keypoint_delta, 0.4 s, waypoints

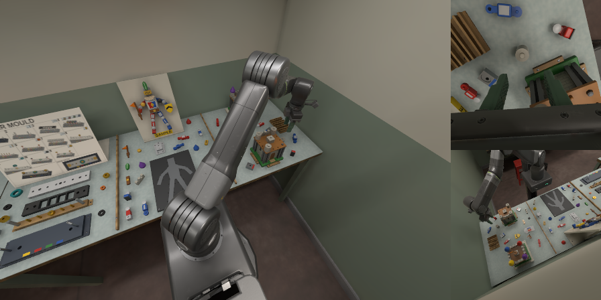R 338 601 658, -1 100 -1, 2 -1 -100, 50. Base. Camera 743, 0 77 63, 100 0 0

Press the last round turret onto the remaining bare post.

R504572505500500502505501502 B500500500
